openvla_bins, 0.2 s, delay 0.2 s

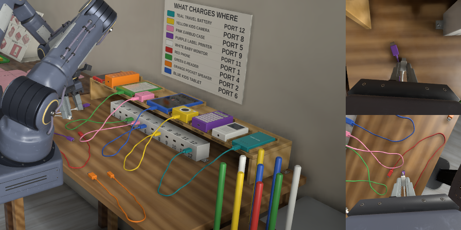R -373 -2 1637, 19 95 25, -37 31 -88, 11. L -394 -39 1956, 17 86 48, 53 33 -78, 16. Base. Camera 696, 5 -93 -35

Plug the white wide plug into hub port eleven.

137 110 111 128 126 127 1 123 105 113 128 128 128 1 128 128 128
